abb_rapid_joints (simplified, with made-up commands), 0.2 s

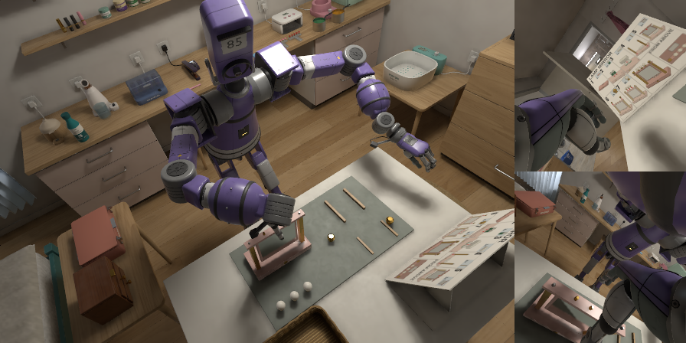R joints 123 32 -99 71 128 -110 -132, 482 -165 270, 5 9 -99, -99 12 -4, 96, tips 15 -12 123, 24 106 124, 6 106 126, -10 40 66. L joints 88 78 -93 98 -11 -31 91, 576 456 138, 49 25 -84, -87 2 -50, 27, tips 15 -26 125, 24 -68 126, 7 -68 126, -10 -40 66. Torso joints 459. Base. Camera 935 -371 1087, -60 26 -75, 55 82 -15
T_ROB_R: MoveAbsJ [122.8,32.4,-99.2,70.9,128.2,-109.7,-132.3], v10, fine, tool0;
T_ROB_R: g_MoveTo 96.0;
T_ROB_R: Set_thumb [14.8,-11.9,122.6];
T_ROB_R: Set_index [23.8,105.9,124.2];
T_ROB_R: Set_middle [6.4,106.3,125.6];
T_ROB_R: Set_ring [-9.9,39.9,65.8];
T_ROB_L: MoveAbsJ [88.2,78.0,-93.2,97.5,-10.8,-30.9,90.9], v10, fine, tool0;
T_ROB_L: g_MoveTo 26.9;
T_ROB_L: Set_thumb [14.7,-25.9,124.6];
T_ROB_L: Set_index [23.6,-67.8,125.9];
T_ROB_L: Set_middle [6.6,-67.8,125.7];
T_ROB_L: Set_ring [-9.9,-40.4,65.9];
Set_torso [458.5];
Set_base [0.0,0.0,0.0];

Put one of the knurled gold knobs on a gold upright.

T_ROB_R: MoveAbsJ [124.5,37.7,-98.1,74.0,127.5,-107.2,-128.1], v150, fine, tool0;
T_ROB_R: g_MoveTo 95.9;
T_ROB_R: Set_thumb [14.9,-12.0,122.6];
T_ROB_R: Set_index [23.6,105.4,124.2];
T_ROB_R: Set_middle [6.3,106.8,125.6];
T_ROB_R: Set_ring [-9.9,40.0,65.4];
T_ROB_L: MoveAbsJ [87.9,75.6,-92.9,102.1,-6.6,-35.3,87.5], v300, fine, tool0;
T_ROB_L: g_MoveTo 47.0;
T_ROB_L: Set_thumb [14.8,-16.6,124.6];
T_ROB_L: Set_index [23.6,-78.1,125.9];
T_ROB_L: Set_middle [6.6,-78.0,125.7];
T_ROB_L: Set_ring [-9.9,-40.4,66.0];
Set_base [-0.2,0.0,0.0];
